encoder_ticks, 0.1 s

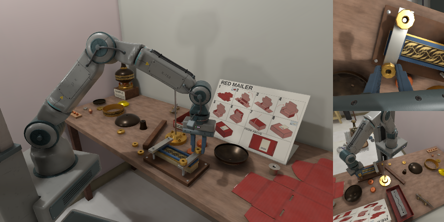R joints 62 37 -19 85 14 60 98, 208 -551 80, 0 1 -100, 5 100 1, 27. Torso joints 375. Base. Camera -451 -653 528, 87 29 -40, 31 -95 -3
2754,2470,1826,3018,2202,2734,3167,27,375,0,0,2048

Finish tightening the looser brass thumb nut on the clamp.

2727,2476,1788,3020,2224,2735,3358,0,375,0,0,2048
